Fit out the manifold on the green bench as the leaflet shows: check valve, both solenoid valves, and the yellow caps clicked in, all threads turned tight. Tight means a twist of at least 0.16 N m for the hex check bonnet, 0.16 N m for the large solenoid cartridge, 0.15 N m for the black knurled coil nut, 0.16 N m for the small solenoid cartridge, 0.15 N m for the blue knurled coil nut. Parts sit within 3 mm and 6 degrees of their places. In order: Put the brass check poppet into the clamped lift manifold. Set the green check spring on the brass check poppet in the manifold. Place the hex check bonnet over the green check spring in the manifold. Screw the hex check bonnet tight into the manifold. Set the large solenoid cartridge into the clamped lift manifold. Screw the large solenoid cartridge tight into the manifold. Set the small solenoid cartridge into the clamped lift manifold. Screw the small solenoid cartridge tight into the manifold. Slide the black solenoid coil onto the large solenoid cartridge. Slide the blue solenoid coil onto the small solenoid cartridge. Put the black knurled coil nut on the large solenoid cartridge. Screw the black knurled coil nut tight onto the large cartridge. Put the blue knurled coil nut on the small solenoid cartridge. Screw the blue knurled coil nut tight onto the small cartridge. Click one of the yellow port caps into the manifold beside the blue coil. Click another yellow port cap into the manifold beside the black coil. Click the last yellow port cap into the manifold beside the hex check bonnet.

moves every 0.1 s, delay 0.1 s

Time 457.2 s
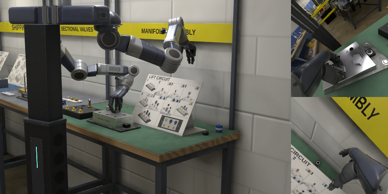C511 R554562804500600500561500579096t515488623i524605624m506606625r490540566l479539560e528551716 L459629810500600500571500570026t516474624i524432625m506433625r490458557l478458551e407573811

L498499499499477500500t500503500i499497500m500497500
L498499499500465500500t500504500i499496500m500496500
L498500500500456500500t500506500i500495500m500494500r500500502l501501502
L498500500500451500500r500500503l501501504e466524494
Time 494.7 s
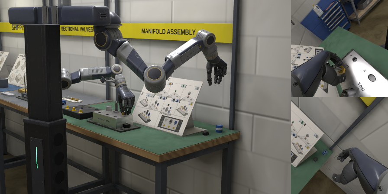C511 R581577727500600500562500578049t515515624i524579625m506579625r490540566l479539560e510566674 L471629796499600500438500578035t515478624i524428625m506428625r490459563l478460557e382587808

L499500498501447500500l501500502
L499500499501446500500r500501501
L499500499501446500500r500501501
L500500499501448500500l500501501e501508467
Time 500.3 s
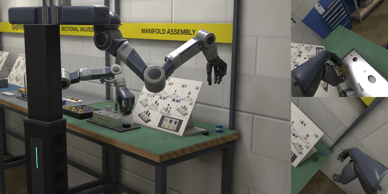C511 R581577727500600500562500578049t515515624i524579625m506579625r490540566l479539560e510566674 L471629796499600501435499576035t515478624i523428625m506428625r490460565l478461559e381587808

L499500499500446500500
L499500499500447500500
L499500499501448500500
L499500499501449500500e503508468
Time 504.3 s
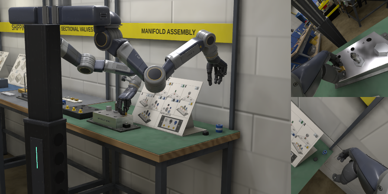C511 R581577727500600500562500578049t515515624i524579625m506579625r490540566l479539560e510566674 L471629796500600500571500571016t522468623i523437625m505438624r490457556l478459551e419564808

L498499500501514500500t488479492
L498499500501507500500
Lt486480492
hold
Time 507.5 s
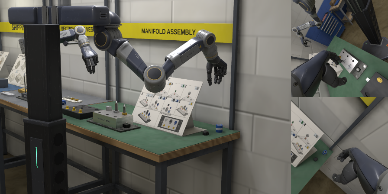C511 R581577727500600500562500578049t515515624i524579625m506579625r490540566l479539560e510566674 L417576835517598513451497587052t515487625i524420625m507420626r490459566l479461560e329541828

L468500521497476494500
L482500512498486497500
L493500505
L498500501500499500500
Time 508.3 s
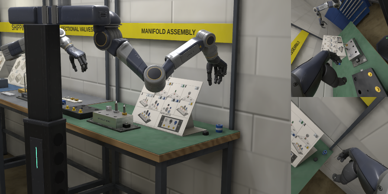C511 R581577727500600500562500578049t515515624i524579625m506579625r490540566l479539560e510566674 L403576845521596516421507561052t515487625i524420625m507420626r490459566l479461560e314548813

R499512499e501511499 L499512499e500511500
R500519499e500518500 L499519499e500518500
R500524500e499522501 L499524499e500523499
R499524499e499522501 L499524500e500523499
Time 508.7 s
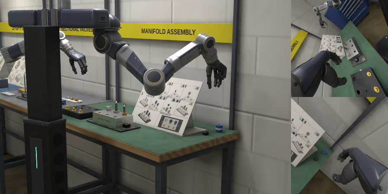C511 R581582727500600500562500578049t515515624i524579625m506579625r490540566l479539560e509571674 L403582845521596516421507562052t515487625i524420625m507420626r490459566l479461560e314552813

R498520499e500520500 L499521500e500521500
R498518499e501519500 L499518499e500519501
R499519499e501520501 L499519499e500520500
R499519499e501520501 L499519499e500520500
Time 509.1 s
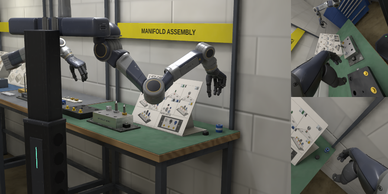C511 R580592727500600500562500578049t515515624i524579625m506579625r490540566l479539560e509580674 L403592845521596516421507561052t515487625i524420625m507420626r490459566l479461560e314562812

R499519500e501520501 L499519499e500520500
R499519500e501519500 L499519499e500520500
R499518499e501519500 L499519499e500519501
R499515499e502517500 L499515499e500517502
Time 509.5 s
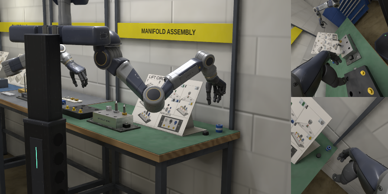C511 R581601727500600500562500578049t515515624i524579625m506579625r490540566l479539560e509589674 L403600845521596516421507562052t515487625i524420625m507420626r490459566l479461560e314571812

R499508499e503511500 L499508500e500511502
hold
hold
hold
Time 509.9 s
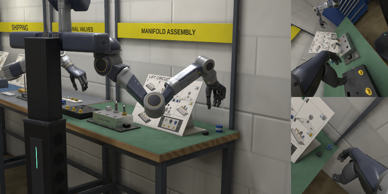C511 R581605727500600500562500578049t515515624i524579625m506579625r490540566l479539560e510594673 L403605845521596516422507562052t515487625i524420625m507420626r490459566l479461560e314576813

hold
hold
B502503494
L499500499 B505509484
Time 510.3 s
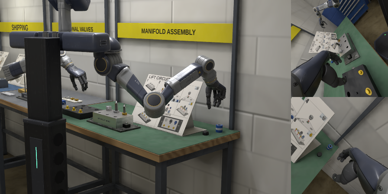C511 R581605727500600500562500578049t515515624i524579625m506579625r490540566l479539560e510594673 L403605845521596516422507562052t515487625i524420625m507420626r490459566l479461560e314576813

B510515472
B514521462
B517527452
B520531443
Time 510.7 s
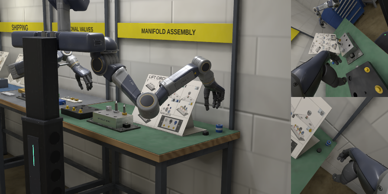C511 R577605718500600500569500572049t515515624i524579625m506579625r490540566l479539560e503594672 L411604852523596514428507569052t515487625i524420625m507420626r490459566l479461560e318576826

B523535436
B525538430
B527539425
B529540423
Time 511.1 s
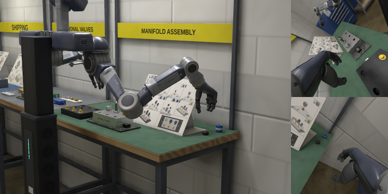C511 R565605701500600500582500557049t515515624i524579625m506579625r490540566l479539560e485594670 L430605866525596509443507582052t515487625i524420625m507420626r490459566l479461560e333576857

B529541423
B528541424
B527539426
B525537431
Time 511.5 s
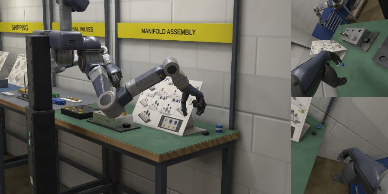C511 R549605684500600500593500536049t515515624i524579625m506579625r490540566l479539560e463594673 L456605876526596503464507593052t515487625i524420625m507420626r490459566l479461560e359576890

B522534437
B519530445
B516525454
B513519464
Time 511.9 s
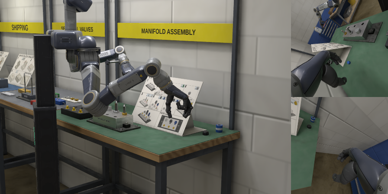C511 R533605674500600500598500518049t515515624i524579625m506579625r490540566l479539560e446594679 L477605880526596498481507598052t515487625i524420625m507420626r490459566l479461560e386576912

B509514474
B505508486
hold
hold
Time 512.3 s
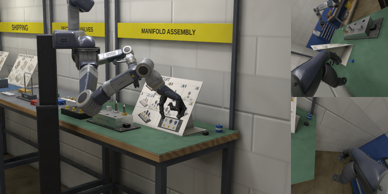C511 R527605671500600500599500512049t515515624i524579625m506579625r490540566l479539560e439594683 L485605880526596496488507599052t515487625i524420625m507420626r490459566l479461560e399576919

hold
hold
hold
hold
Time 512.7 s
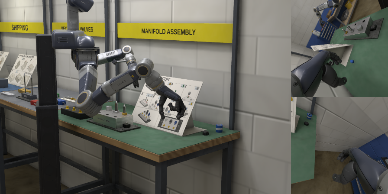C511 R527605670500600500599500512049t515515624i524579625m506579625r490540566l479539560e439594682 L484605879526596497488507599052t515487625i524420625m507420626r490459566l479461560e398576919

hold
hold
hold
L499501500500500499500t500502500i500497501m500498500
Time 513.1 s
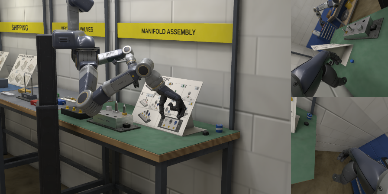C511 R527605671500600500599500512049t515515624i524579625m506579625r490540566l479539560e439594682 L484605880526596497488507599052t515487625i524420625m507420626r490459566l479461560e398576919

L501504499499499497500
L506509496498498494500i500498500
L513514493498498490500
L523519487497497487500
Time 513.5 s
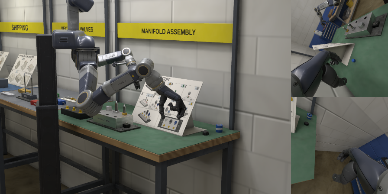C511 R527605671500600500599500512049t515515624i524579625m506579625r490540566l479539560e439594682 L487608878533594495486510599056t515489625i524418626m507418626r490459566l479461560e397579918

L532522482496496485500e507530487
L537523479496497486500e513528487
L539523479497497488500e520525487
L540523479498498492500e527519489
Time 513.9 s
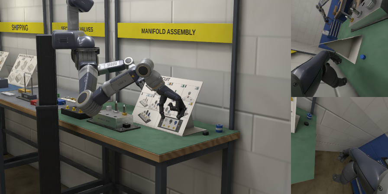C511 R527605671500600500599500512049t515515624i524579625m506579625r490540566l479539560e439594682 L502617870551586492485518597056t515489625i524418625m507418626r490459566l479461560e400591913

L540522479499499496500e534512490
L540522478499500498500e538507491
L540521477e540504490
L538519475e539502489
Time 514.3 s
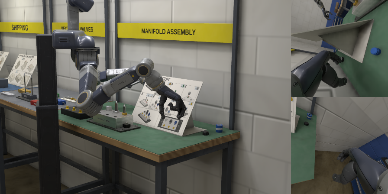C511 R527605671500600500599500512049t515515624i524579625m506579625r490540566l479539560e439594682 L520627861555583491484520597056t515489625i524418625m507418626r490459566l479461560e414597909

L535515473
L531510470
L529504468
L529500468e535493485
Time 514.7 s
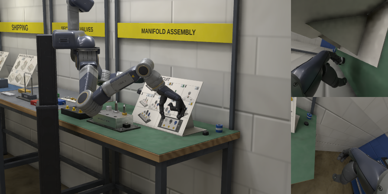C511 R527605671500600500599500512049t515515624i524579625m506579625r490540566l479539560e439594682 L536633849555583491485520597056t515489625i524418625m507418626r490459566l479461560e431597903

L528499468e535491484
L525499471e530492483
R499499501 L520498476
L513498484
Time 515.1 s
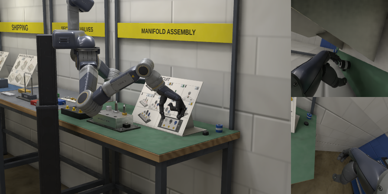C511 R527605670500600500599500512049t515515624i524579625m506579625r490540566l479539560e439594683 L548634835556583492484520597056t515489625i524418625m507418626r490459566l479461560e446594896

L506498492
hold
hold
hold
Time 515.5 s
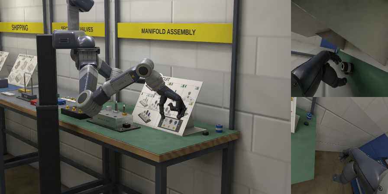C511 R527605671500600500599500512049t515515624i524579625m506579625r490540566l479539560e439594683 L551633832556583492484520597056t515489625i524418625m507418626r490459566l479461560e450593893

hold
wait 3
L500499499
L503500496
L506501491
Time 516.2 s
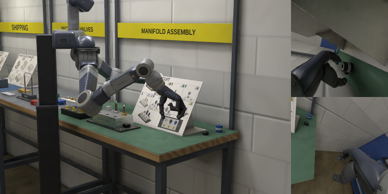C511 R527605671500600500599500512049t515515624i524579625m506579625r490540566l479539560e439594683 L551633832556582492484520597056t515489625i524418625m507418626r490459566l479461560e450593893

L508502488500499500500
L507507490
L503511494
L500513498500500499500
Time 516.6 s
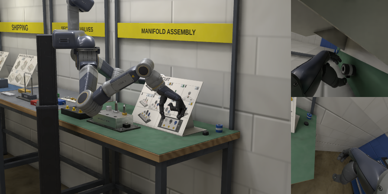C511 R528605670500600500599500512049t515515624i524579625m506579625r490540566l479539560e439594683 L554635828556583492483520597056t515489625i524418625m507418626r490459566l479461560e454593889

L499513501t500495500i500504500m500505500
L499509501t500488500i500512500m500513500
L499504500t500488500i500512500
L499501500t500498500i500501500m500501500
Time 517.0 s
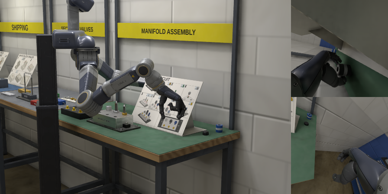C511 R527605671500600500599500512049t515515624i524579625m506579625r490540566l479539560e439594683 L555641827556582492484520597047t515484625i524422625m507423626r490459566l479461560e454596886

Lt501492498i499502499m499503498r500500498l500499499
Lt502484496i499506498m499507497r500500497l501500497
Lt502480495i499509498m499510497
Lr500500497l501499497
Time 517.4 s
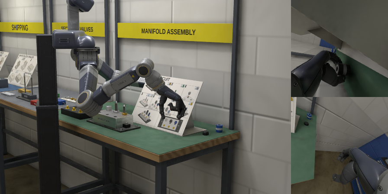C511 R527605671500600500599500512049t515515624i524579625m506579625r490540566l479539560e439594683 L555641827556582492484520597036t515478624i523428625m506428625r490459564l479461558e454596886

Lt502481496i499509499m500511497r500500497l501499497
hold
Lr500500497l500500498
Lm500510497l500500498
L498497501
L498494501r500499497l500499498e502495503
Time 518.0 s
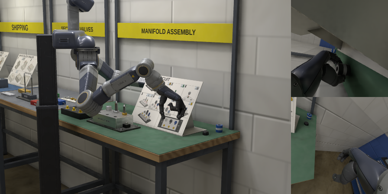C511 R527605670500600500599500512049t515515624i524579625m506579625r490540566l479539560e439594683 L555641827556582492484520597035t514479624i523429625m506428625r490460560l479460554e454596886

L497489503
L494485507
L486487514
L479491523t500481495r499499499l500499499
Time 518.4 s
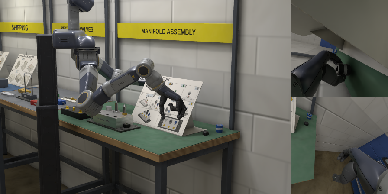C511 R528605670500600500599500512049t515515624i524579625m506579625r490540566l479539560e439594683 L554638828556582492484520597035t516478624i523428625m506429625r490459557l479459552e453594889

L473495530e473505521
L469498534e469506521
L468499535e467507519
L468498535e466506516
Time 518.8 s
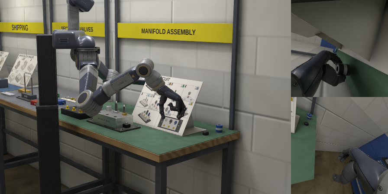C511 R527605671500600500599500512049t515515624i524579625m506579625r490540566l479539560e439594683 L543635840557582492483520596035t516478624i523428625m506429625r490458556l478458551e441596898

L469493535e467504515
L469487535e467501514
L468480534t499481495r500499499e468496514
L467474534e468492514
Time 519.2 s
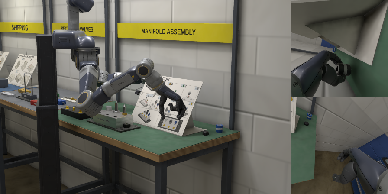C511 R527605671500600500599500512049t515515624i524579625m506579625r490540566l479539560e439594682 L530633855557582492484520597035t516478624i523428625m506429625r490458556l478458551e425599905

L464471531e467492513
L460469528e465492511
L454469523e461492508
L451469518e458493505
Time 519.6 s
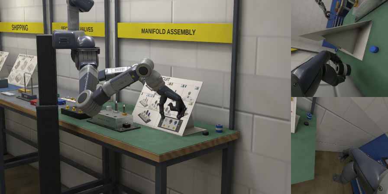C511 R527605671500600500599500512049t515515624i524579625m506579625r490540566l479539560e439594682 L514621868557582492484520597035t515478624i523428625m506429625r490457556l478458551e409596910

L453472514e461493501
L460476511e468494499
L474484508e480495499
L487492504
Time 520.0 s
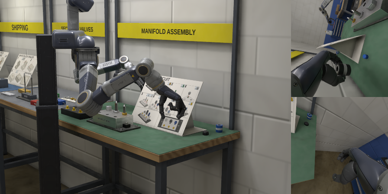C511 R527605671500600500599500512049t515515624i524579625m506579625r490540566l479539560e439594682 L495609874557582493483520597035t515478624i523428625m506429625r490457556l478458551e392593910

L495496501
L498498500
hold
hold
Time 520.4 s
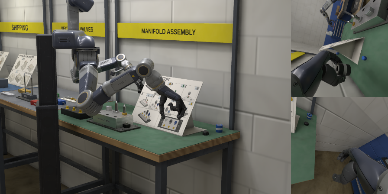C511 R528605671500600500599500512049t515515624i524579625m506579625r490540566l479539560e439594683 L492608875556582492484520597035t515478624i523428625m506429625r490457556l478458551e389593910

Lt499481495
B498496505
B494490515
B491483526
B487475536
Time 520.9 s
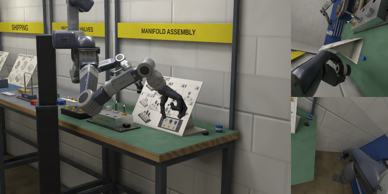C511 R529605672500600500599500514049t515515624i524579625m506579625r490540566l479539560e441594681 L490608876556582493482521596035t514478624i523428625m506428625r490457556l478458551e386593908

B484468545
B481463553
B479458561
B477453568
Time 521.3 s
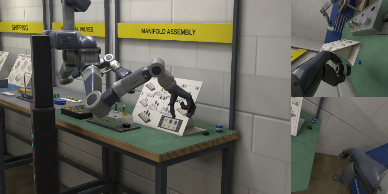C511 R540605676500600500596500527049t515515624i524579625m506579625r490540566l479539560e451594674 L474607872557582501469520593035t514478624i523428625m506428625r490457556l478458551e368593891

B476450573
B475447576
B474445578
B474445579
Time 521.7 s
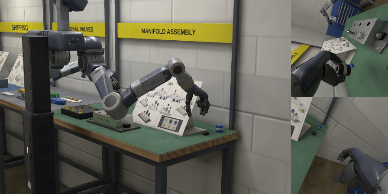C511 R558605686500600500588500547049t515515624i524579625m506579625r490540566l479539560e472594665 L450608864555582513450521584035t514478624i523428625m506428625r490457556l478458551e343593859

B475446578
B475447576
B476450572
B477453567
